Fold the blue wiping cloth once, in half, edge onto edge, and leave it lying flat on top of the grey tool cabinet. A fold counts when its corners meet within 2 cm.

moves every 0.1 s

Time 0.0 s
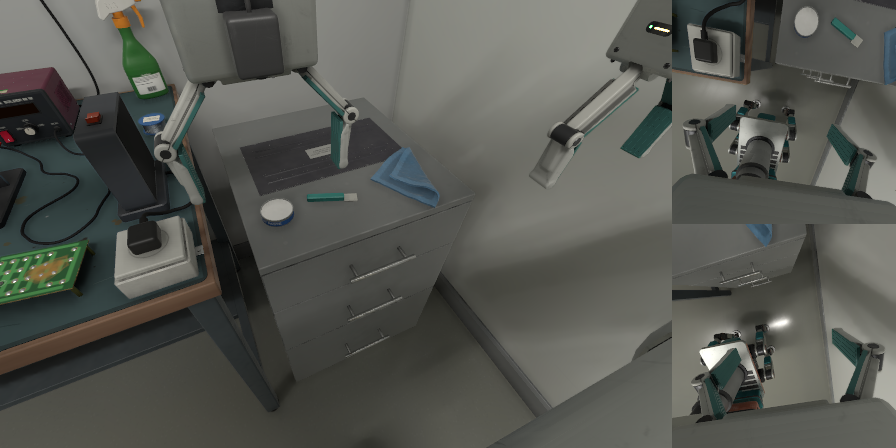C547 R578555323500600500593500537144e636480263 L484552315500600500593500538144e413496271

hold
R497503504e501503508
R493507511500501500491e502508520
R487513522500502500500e498508534
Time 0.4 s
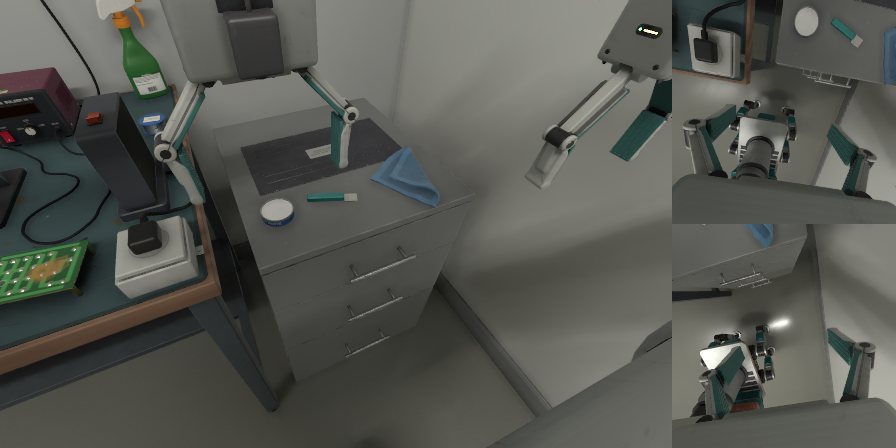C547 R577555324500600500593500537134e637481266 L484552315500600500593500538144e413496271

R481519533500503500484e489504544
R474523543500504500500e478499551
R469525549500504500475e471499556
R467526554501505501500e469505560
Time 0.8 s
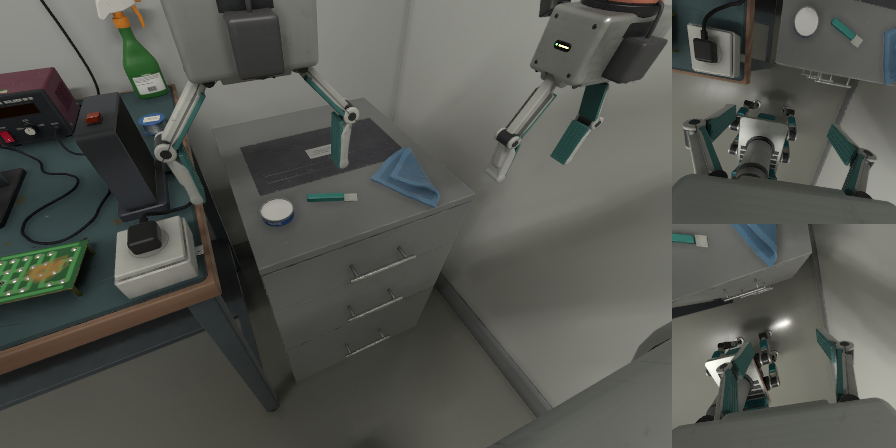C547 R568563338501600499594499533097e631481281 L484552314500600500593500538144e413496271

R465527556501505501471e471513561
R465526557501505501500e472520561
R465526557501505501475e470524559
R465527558501505501500e470529556
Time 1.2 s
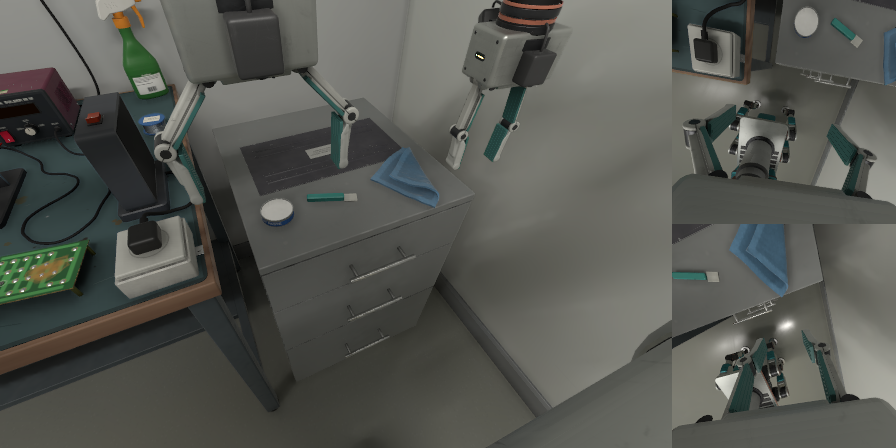C547 R557571357501600499596499528058e620485301 L484552315500600500593500538144e413496271

R465528557501505501486e468532553
R466529556501505501500e468536550
R466530556502505501500e467541548
R467534554502504501500e468546545
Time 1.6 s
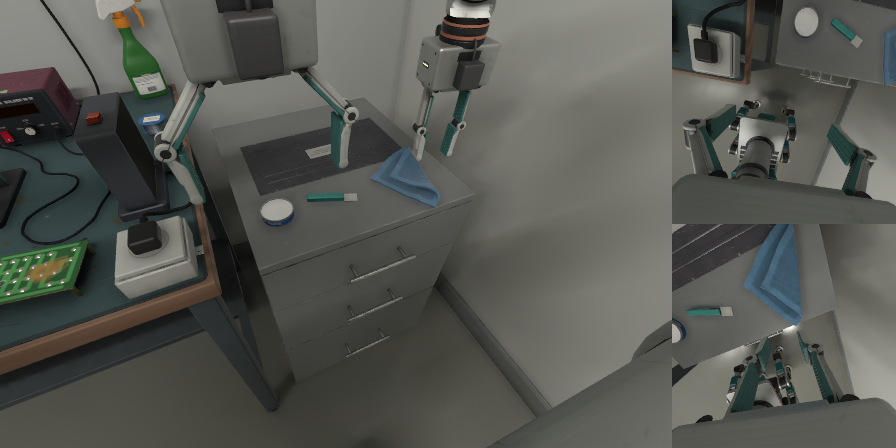C547 R548579372501600499597500523048e609496318 L484552315500600500593500538144e413496271

R468537552502505501500e467552542
R471541548501505501500e467549536
R475541542501505501497e466539528
R481539531e470531521
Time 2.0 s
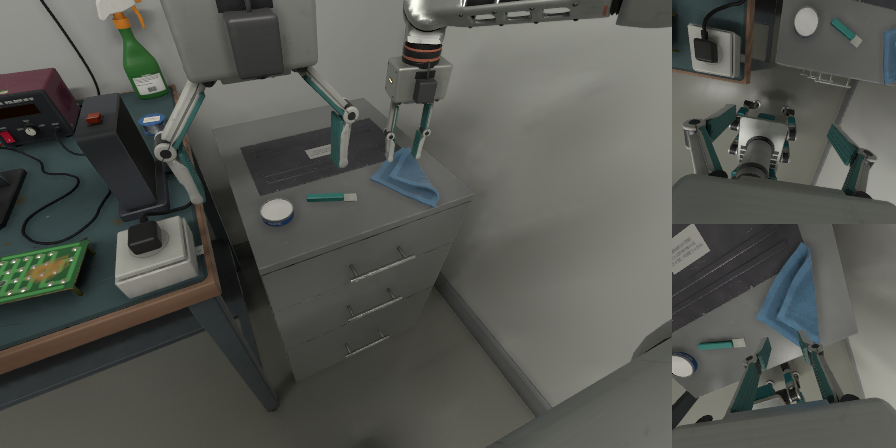C547 R538591388500600499598500518048e597511331 L484552315500600500593500538144e412496271

R486534523501502500500
R491523515
R496511507502501501500
hold
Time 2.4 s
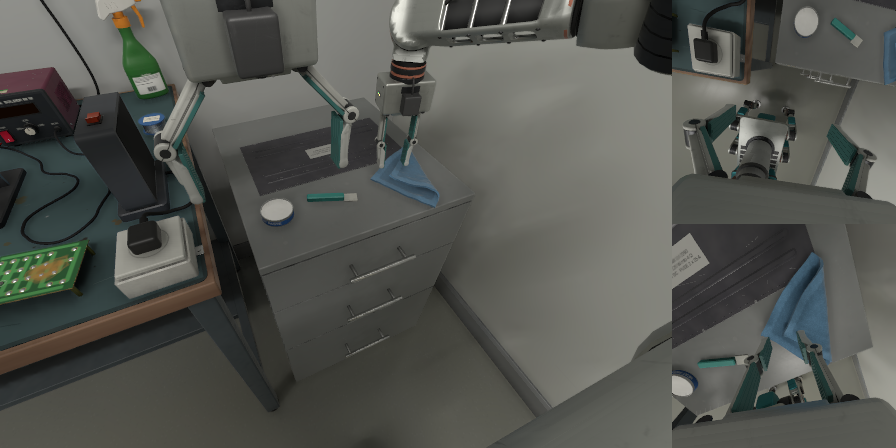C547 R535600394500600499599500516045e591517335 L484552315500600500593500538144e413496271

hold
hold
hold
hold
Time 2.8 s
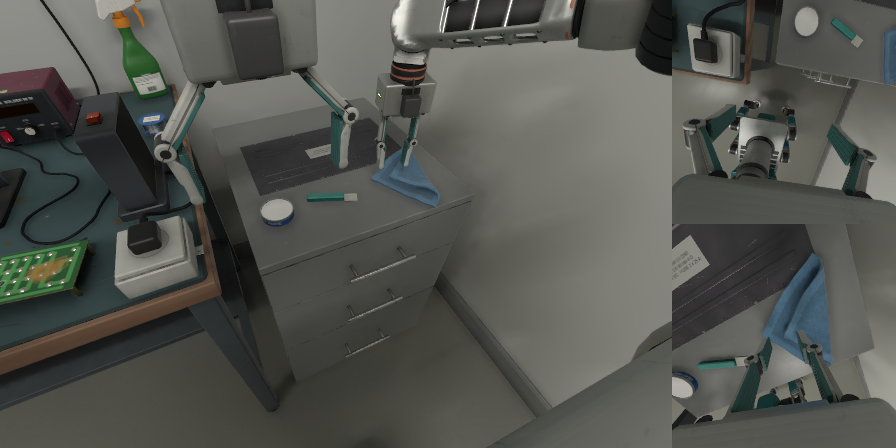C547 R535600394500600500599500516045e592517335 L484552315500600500593500538144e413496271

hold
hold
R502505499500499499500
R504511498500497500500
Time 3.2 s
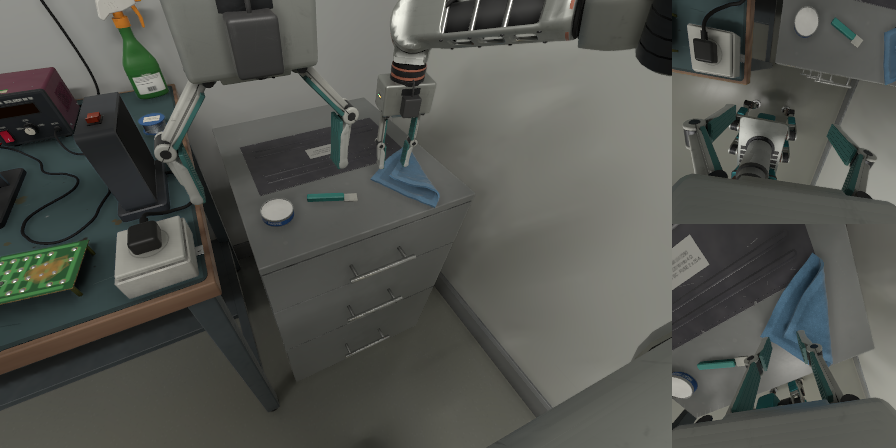C547 R535601394500600500599500516045e592517335 L484552315500600500593500538144e413496271

R504518498
R503522499500498500500
R501520499
R501516500500500500490
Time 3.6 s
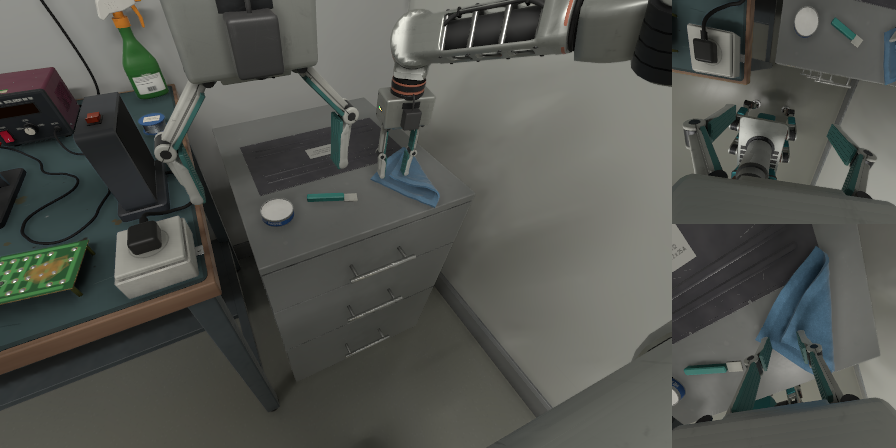C547 R536607394500600500598500518045e593520335 L484552315500600500593500538144e413496271

R503509501
R506505501500500500478
R508502501
R508501501500500500490
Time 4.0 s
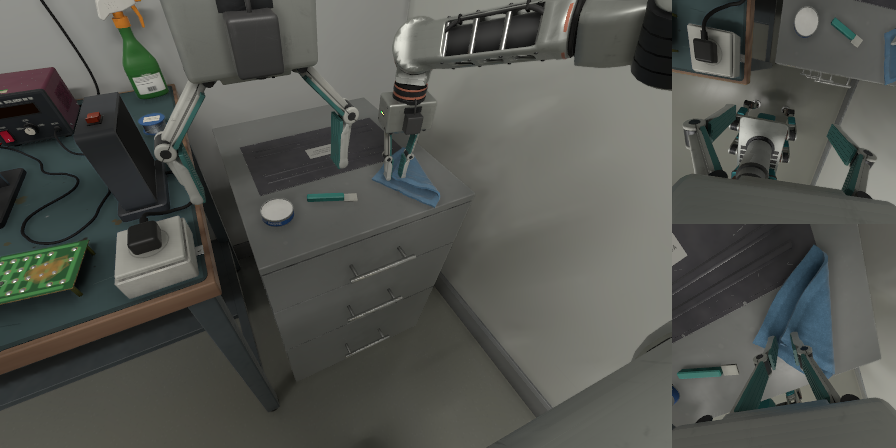C547 R537609394500600500598500518023e593521335 L484552315500600500593500538144e413496271

R509501502
R509501502500500500494
R509502502500500500494
R508502501500500500495
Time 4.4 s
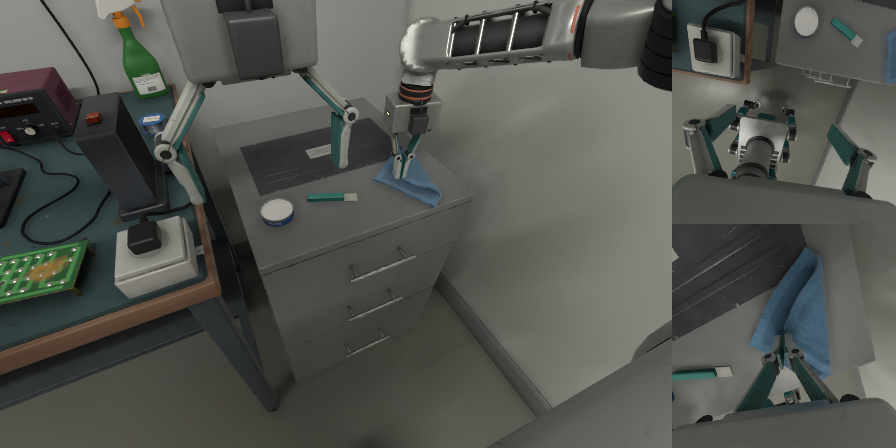C547 R540610395500600500598500518002e595521335 L484552315500600500593500538144e413496271

hold
R503501501
hold
hold
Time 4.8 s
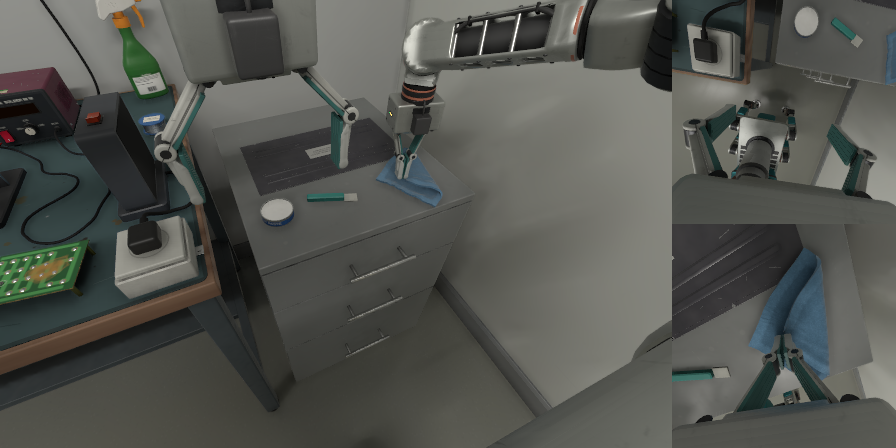C547 R541610395500600500598500518001e596521335 L484552315500600500593500538144e413496271

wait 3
R500498500500500500513
R500495500500500500536
R500490500
R500486500500500500535
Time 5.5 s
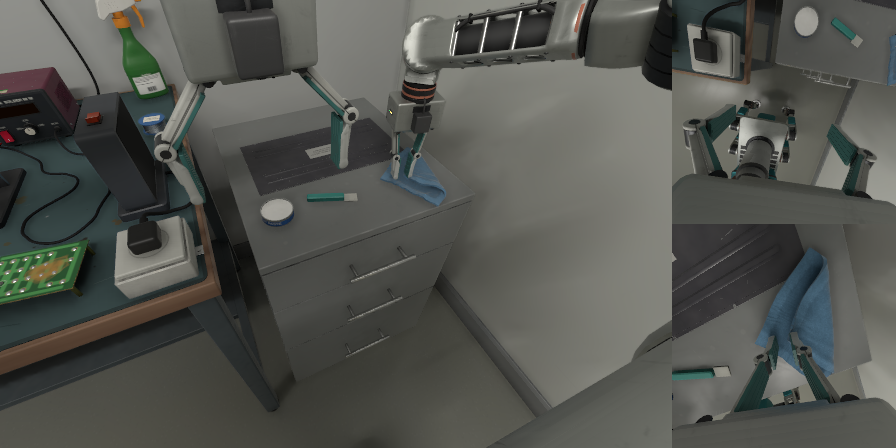C547 R541609395500600500598500518035e596521335 L484552315500600500593500538144e413496271

R500484500e502495498
R500484500e503496498
R500488500
hold
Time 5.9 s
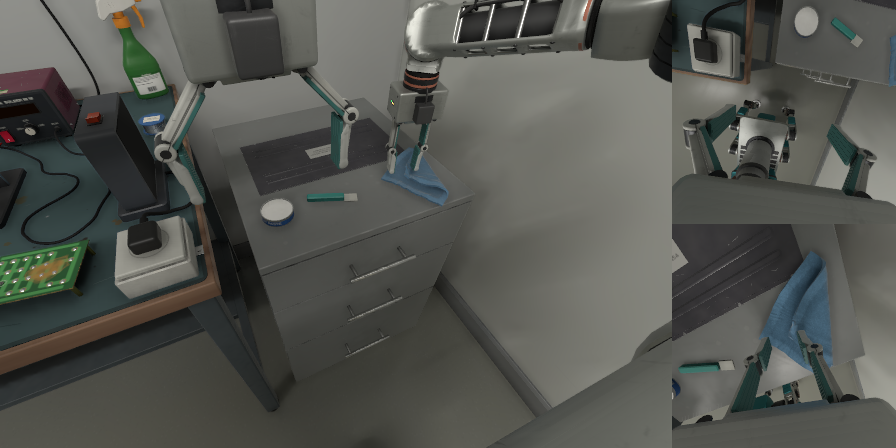C547 R541604395500600500598500518046e597519334 L484552315500600500593500538144e413496271

hold
hold
hold
hold
R508502500500500500497
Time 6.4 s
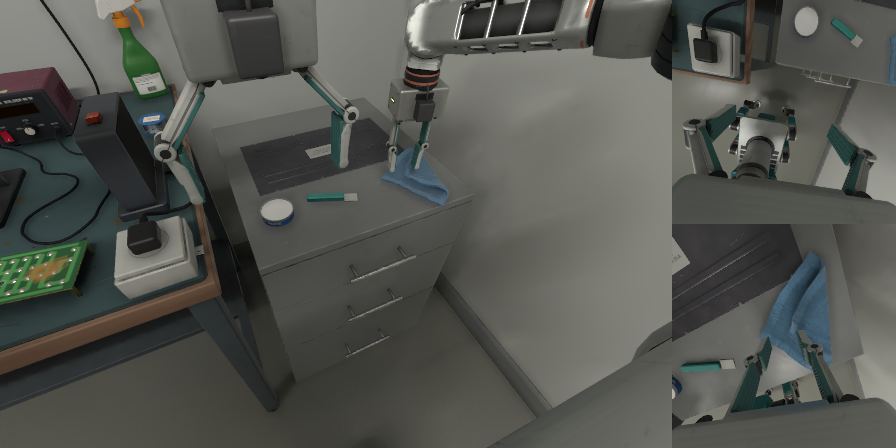C547 R541603395500600500598500518046e597519334 L484552314500600500593500538144e413496271

R515504500500499500496
R517511500
R511516500
R505518499
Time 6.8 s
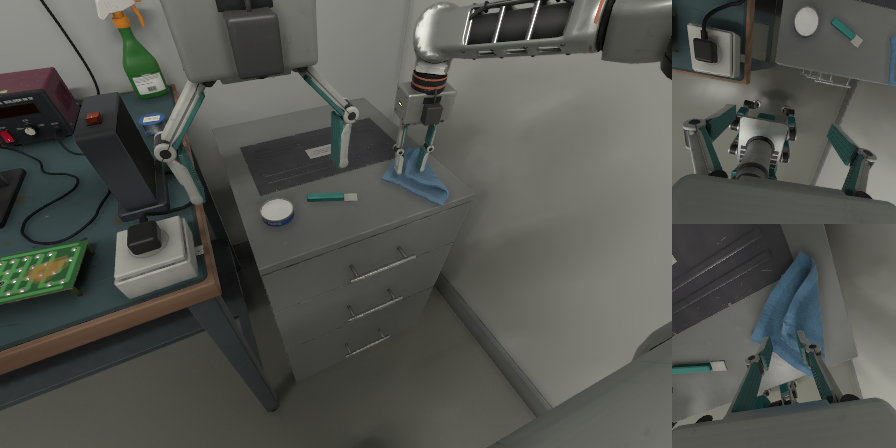C547 R546606395500600500598500519042e600520333 L484552314500600500593500538144e413496271

R502515500500500500490
R503509500
R505504501500500500490
R507502501
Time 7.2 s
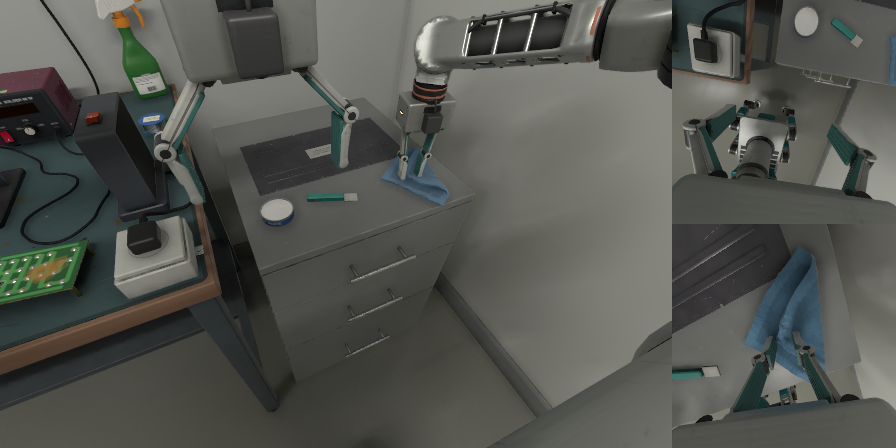C547 R547609395500600500598500519020e600522333 L484552314500600500593500538144e413496271

R508502502500500500490
R508502502
R508501502500500500495
R508502502500500500495
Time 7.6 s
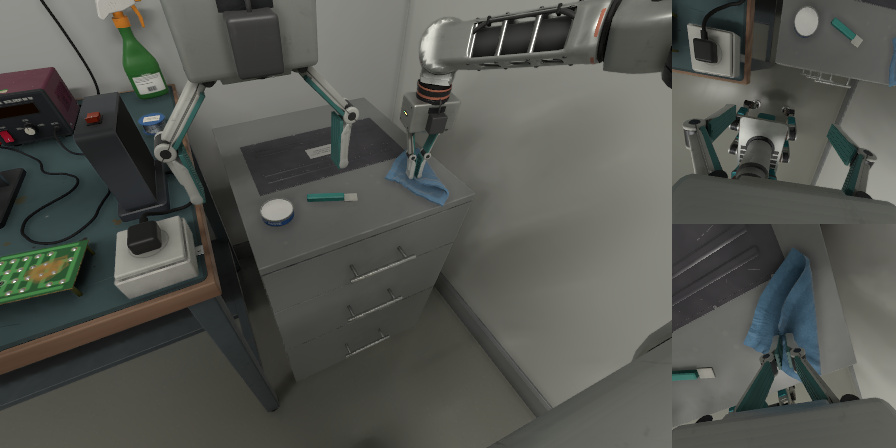C547 R549610395500600500598500519002e602522333 L484552314500600500593500538144e413496271

R508502501
R506502501
R503501500
R498501500
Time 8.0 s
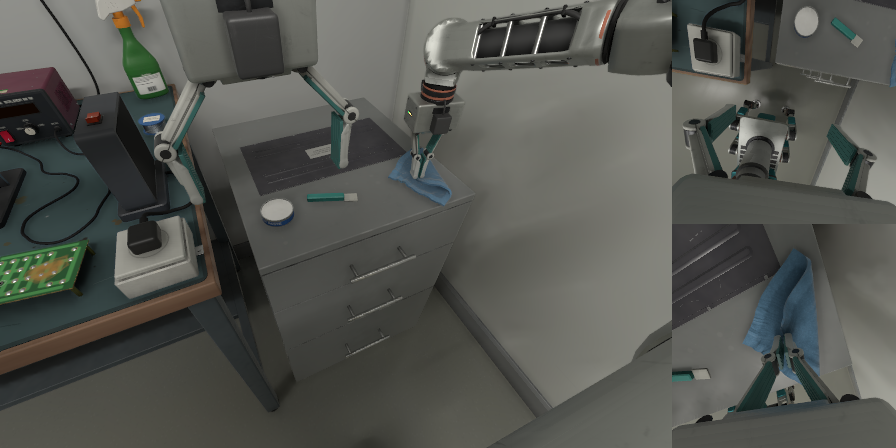C547 R551610396500600500598500519002e603522333 L484552314500600500593500538144e413496271

R494501499
R486501497
R478501495
R473500494
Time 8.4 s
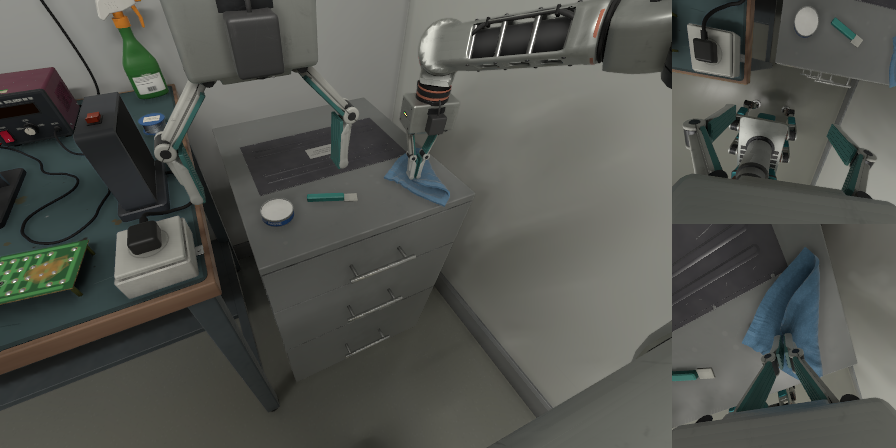C547 R549610395500600500598500519002e601522333 L484552314500600500593500538144e413496271

R473500494e485500505
R478500495
R484501496
R490501497
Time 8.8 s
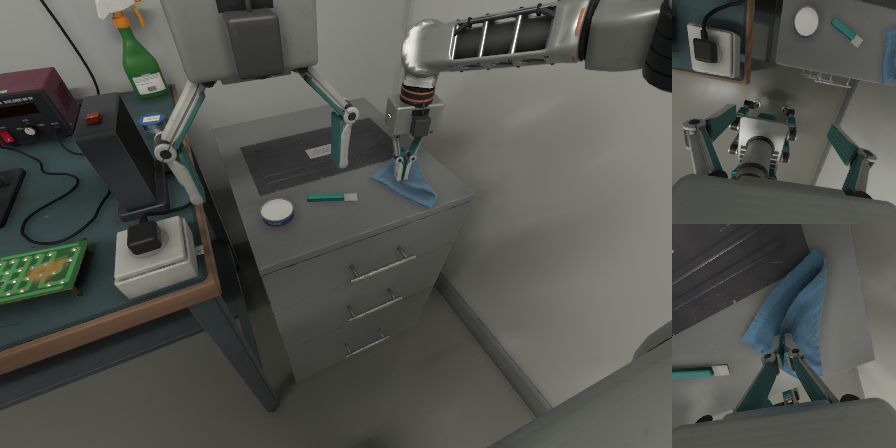C547 R541610393500600500598500519002e596522335 L484552314500600500593500538144e413496271

hold
hold
hold
hold
R502495501
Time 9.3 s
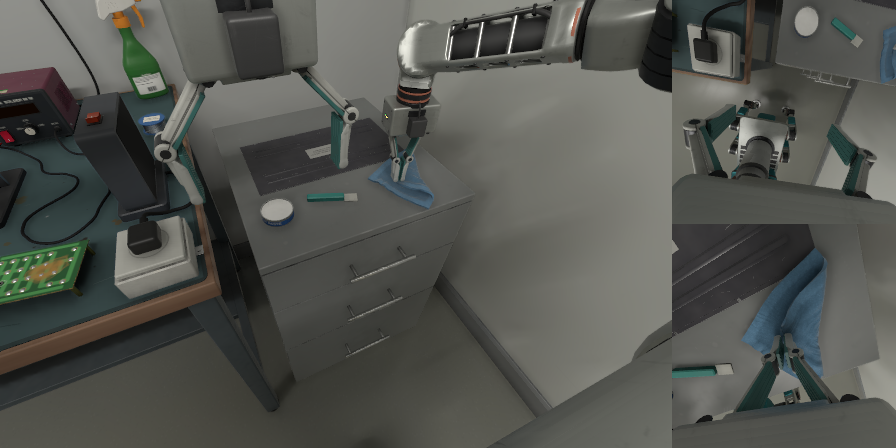C547 R539610393500600500598500519002e596522335 L484552314500600500593500538144e413496271

R504488501
R509480502
R514475502500501500500
R516477502
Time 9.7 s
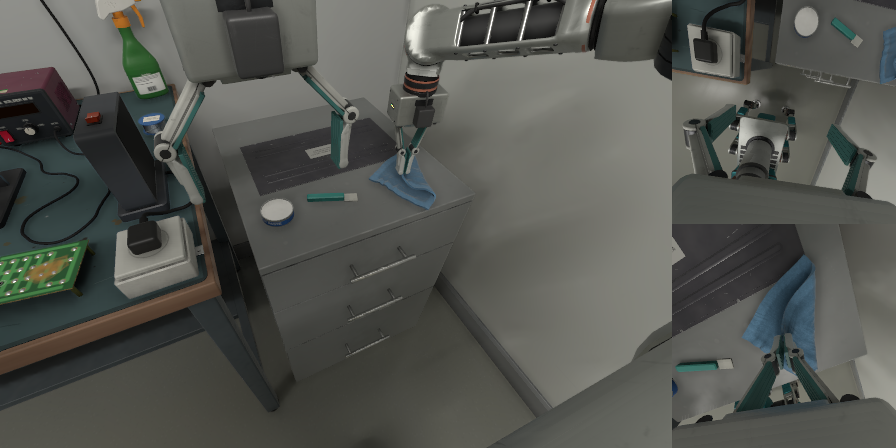C547 R541605393500600500598500519002e598519334 L484552314500600500593500538144e413496271

R515483501
R510491501
hold
hold
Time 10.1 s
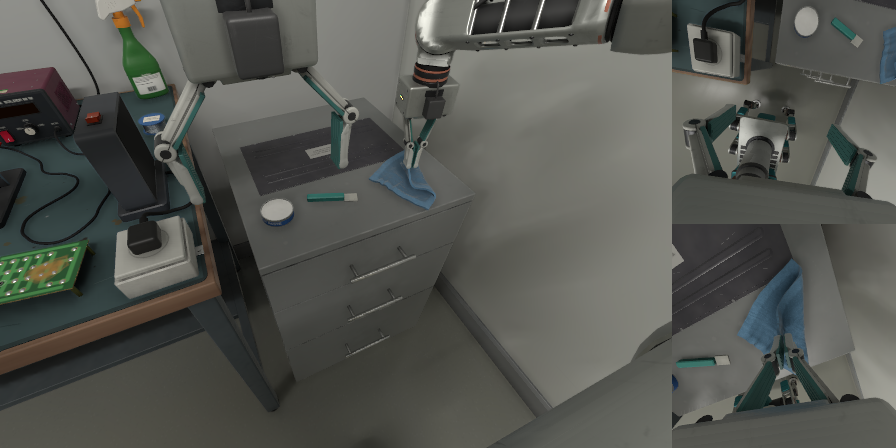C547 R545601393500600500598500518002e600517332 L484552314500600500593500538144e413496271

hold
hold
R508496501500501500500
R517492502
R530490503500503500500
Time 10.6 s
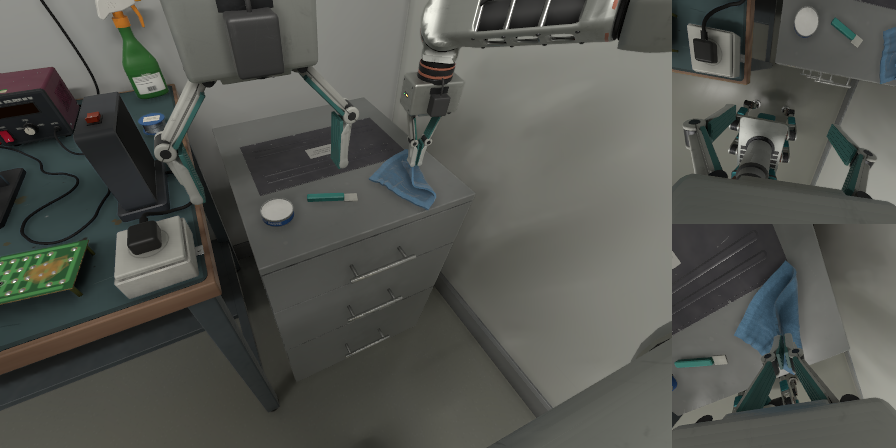C547 R548599394500600500598500517002e602517332 L484552314500600500593500538144e413496271

R539492504500504500500e524502491
R546498506500505499500e527507490
R548503507500506499500
R547510507500506500500
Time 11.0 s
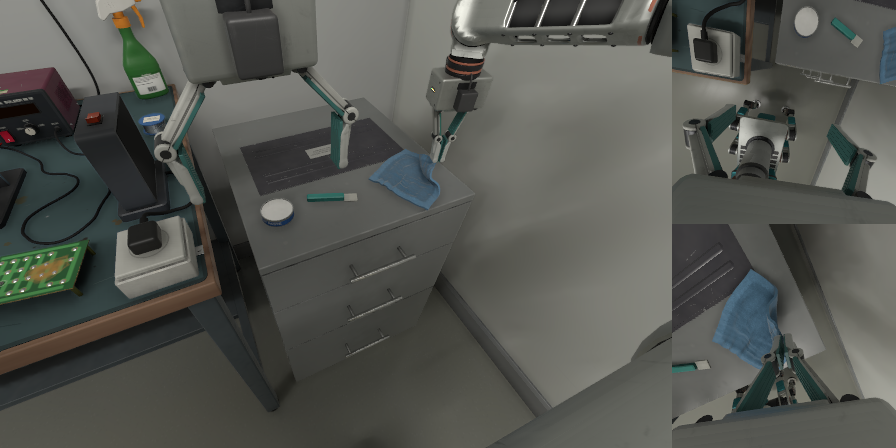C547 R562599396500600500599500512002e610518329 L484552315500600500593500538144e413496271

R544516506500506500500
R536519505
R526519503500503500513
R511512501
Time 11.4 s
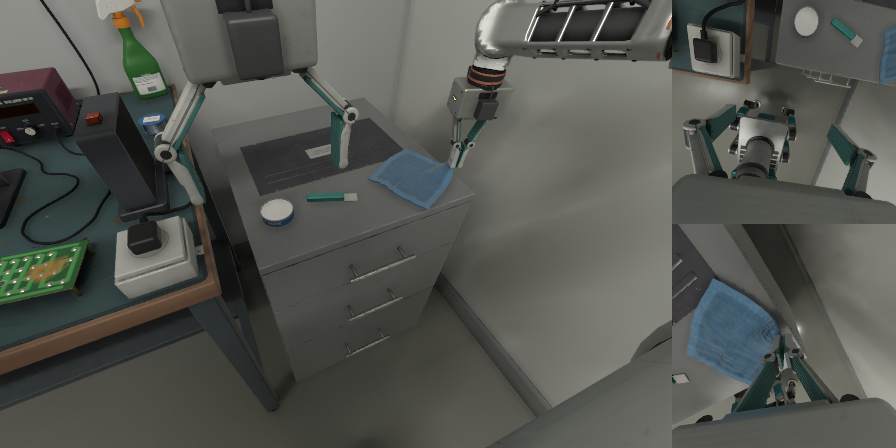C547 R573604397500600500600500508002e615522326 L484552315500600500593500538144e412496271

R502504500500501499529
R496496500
R495490500500500499506
R496484500500500500500
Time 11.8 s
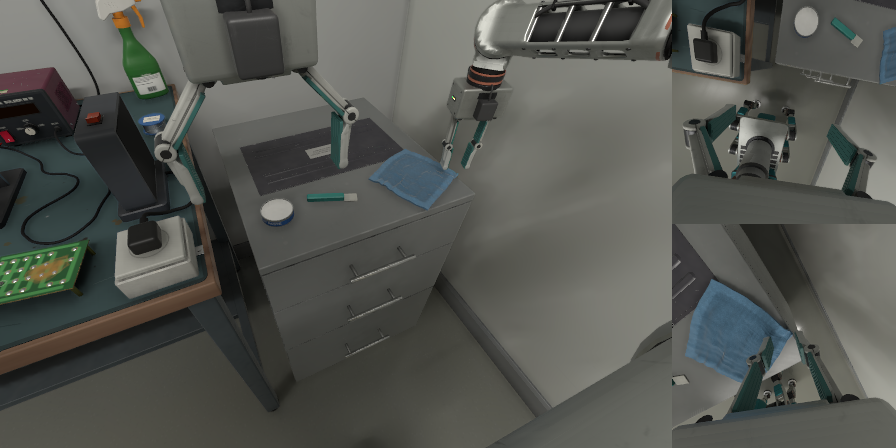C547 R573603397500600500600500507039e615521326 L484552315500600500593500538144e413496271

R497479499
R497482498500503500500
R497488496500506500500
R496495494500510500500
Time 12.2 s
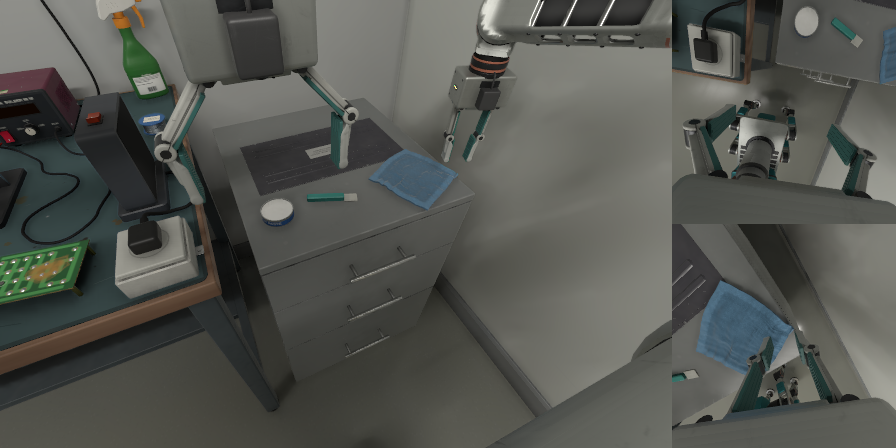C547 R572598397500600500600500503039e615519326 L484552315500600500593500538144e413496271

R495497491500514500500
R493497489500518500500e504495496
R493498487500520500500
R492500486499522500500
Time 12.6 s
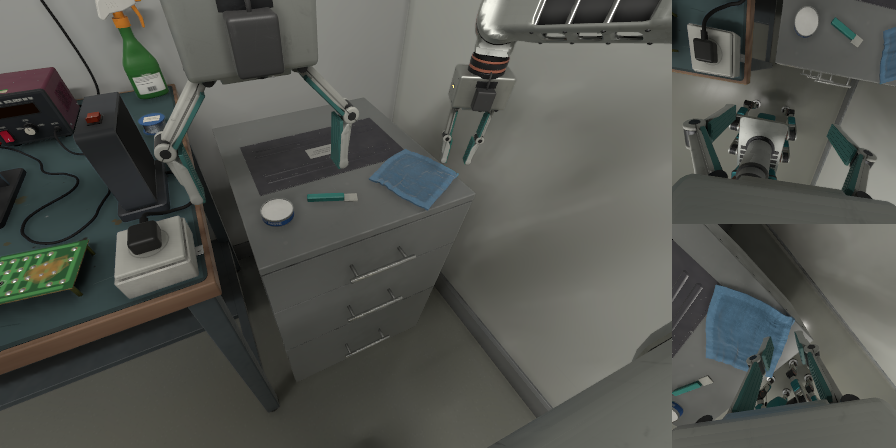C547 R570597393500600500599500486039e616516324 L484552314500600500593500538144e413496271

R492501486499522500500
R492502486500523500500
R492504486500523500500
R493506487500522500500
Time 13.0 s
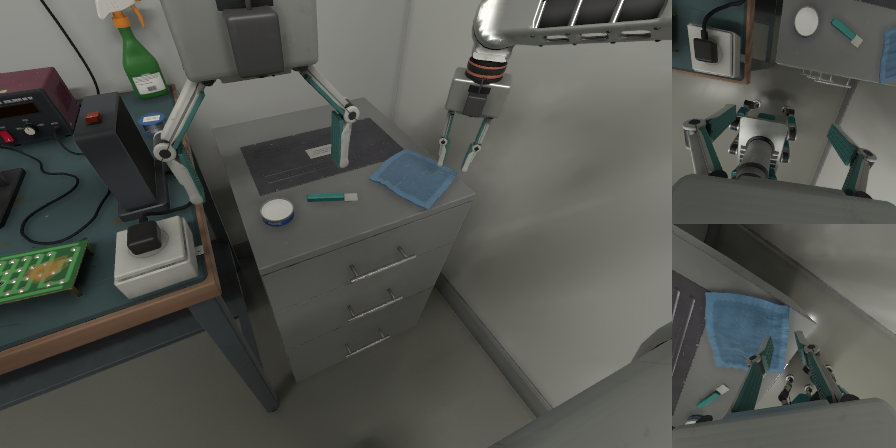C547 R567598388500600500591500459039e617514323 L484552314500600500593500538144e413496271

R493508488500522501500
R494508490500520500500e502499498
R495509491500519500500
R496508493499515500500
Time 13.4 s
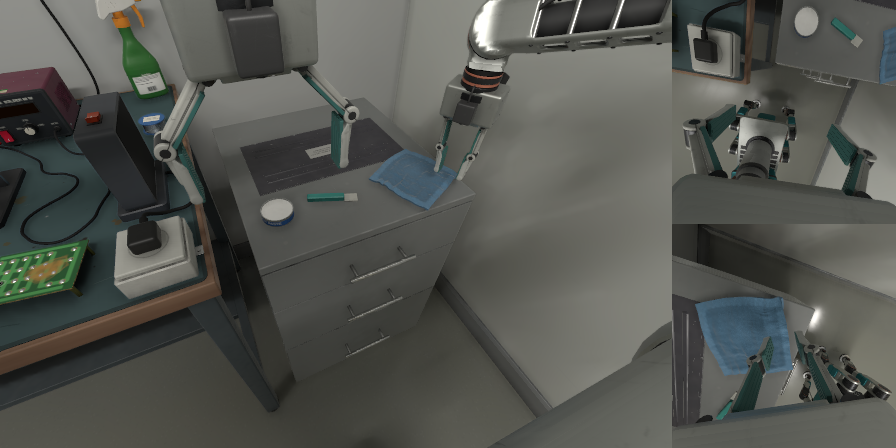C547 R565601385500600500580500439039e617513322 L484552314500600500593500538144e413496271

R497507495499511500500
R498504498500506500500
hold
hold
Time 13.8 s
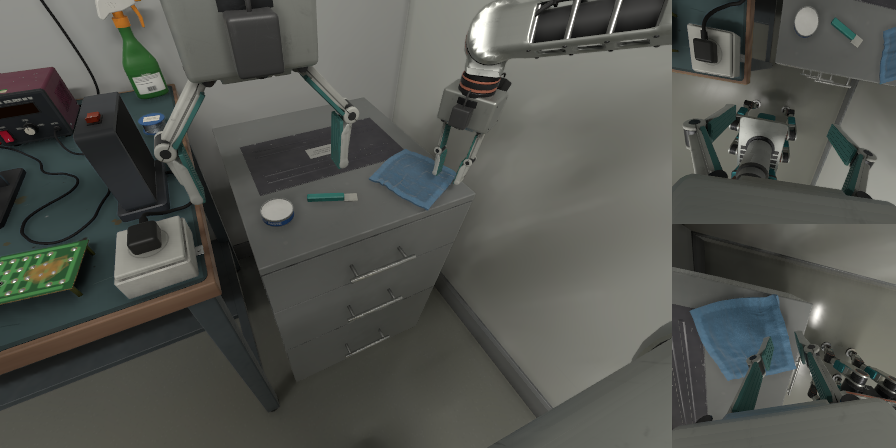C547 R565602384500600500575500434039e617513323 L484552314500600500593500538144e413496271

hold
R501508499
R501515498500499500500
R501522497
R500523498
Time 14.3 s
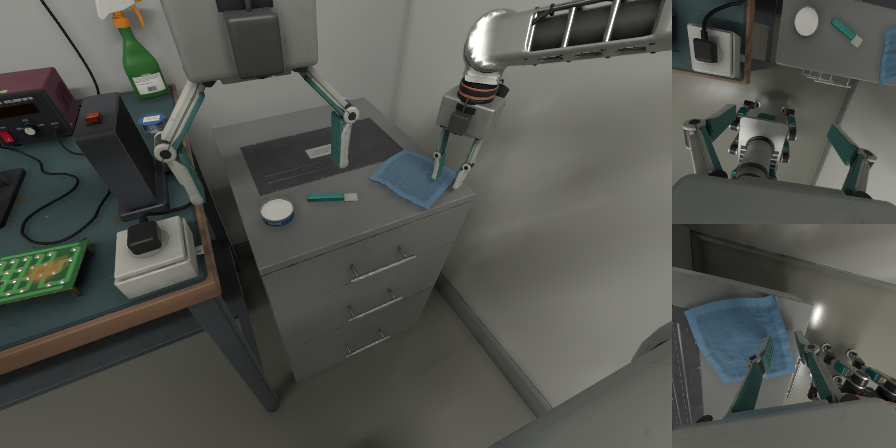C547 R565606384500600500575500434039e617514323 L484552314500600500593500538144e413496271

R500520499
R500516500500499500490
R498509502
R497505503500500501481
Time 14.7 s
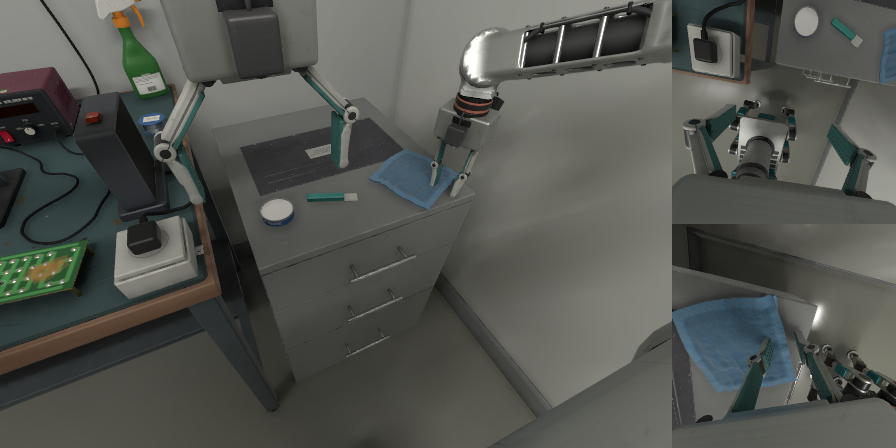C547 R565611384500600500576500435033e616516324 L484552314500600500593500538144e413496271

R496504504
R495504505500500500490
R494504505
R494504505500500499495
